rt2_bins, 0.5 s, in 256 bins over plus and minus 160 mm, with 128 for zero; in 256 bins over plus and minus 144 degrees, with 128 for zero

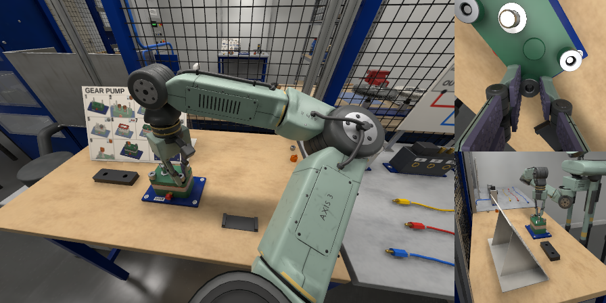R 511 207 963, 0 0 -100, 84 -54 0, 20. Base. Camera 240 16 1294, 76 14 -63, 18 -98 0

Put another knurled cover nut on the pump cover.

0 128 128 128 128 128 75 220 128 128 128
